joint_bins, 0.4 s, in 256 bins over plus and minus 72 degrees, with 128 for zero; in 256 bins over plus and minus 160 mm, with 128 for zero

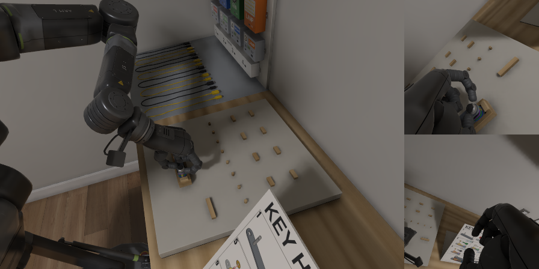R joints 134 7 -67 91 -82 113 -93, 299 46 563, 0 0 -100, 100 0 0, 11, tips 18 29 106, 17 65 108, 6 44 74, -10 40 66, -21 39 60. L joints 68 47 -99 130 25 -84 97, 370 151 66, 0 1 -100, -100 -9 0, 5, tips 9 -33 106, 27 -61 108, 7 -45 70, -9 -41 63, -22 -40 57. Torso joints 378. Base. Camera 472 -204 533, -8 71 -70, 99 -1 -12

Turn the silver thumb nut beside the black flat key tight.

128 128 128 128 128 128 128 30 128 128 128 128 128 128 128 128 128 128 128 128 128 128 128 128 128 128 128 128 128 128 8 134 125 128 125 131 128 128 128 128 128 128 128 128 128 128 128 128 128 128
